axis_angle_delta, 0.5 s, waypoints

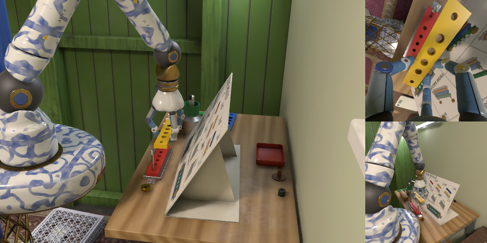R 363 252 125, -1 3 -100, 100 -1 -1, 40, tips 0 -35 147, 20 14 144, -20 14 144. Base. Camera 586 -807 669, -15 89 -42, 99 17 0

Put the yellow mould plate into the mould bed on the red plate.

position: -0.4 0.2 -0.5; rotation: 0.84 0.54 0.02 0.2; gripper: 2.4; thumb: 0.0 1.3 -0.4; index: -0.2 -0.9 -0.2; middle: 0.2 -0.8 -0.2
base: 0.0 0.0 0.0
